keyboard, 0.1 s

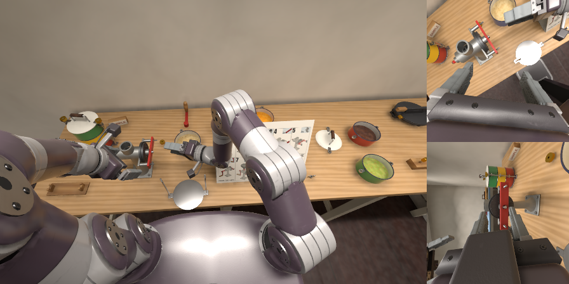R -174 648 412, -92 22 33, 29 94 19, 44. L -275 519 275, 10 90 42, 76 20 -61, 94. Base. Head -3 56. Camera 861, 0 83 56, 100 0 0

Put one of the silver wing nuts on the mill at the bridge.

R> d21 r2 s1 i3 e1 l6
